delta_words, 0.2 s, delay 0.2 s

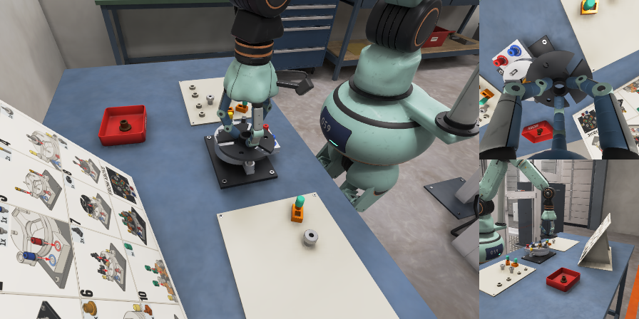R 28 313 414, 0 100 -1, -69 -1 -72, 25, tips 0 -20 146, 19 10 146, -18 10 146. Base. Camera 453, 3 68 73, 100 -4 0

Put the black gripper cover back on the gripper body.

R left 11 down 1 away 79 tipaway 1 close 15t500514493i483490491m518489490
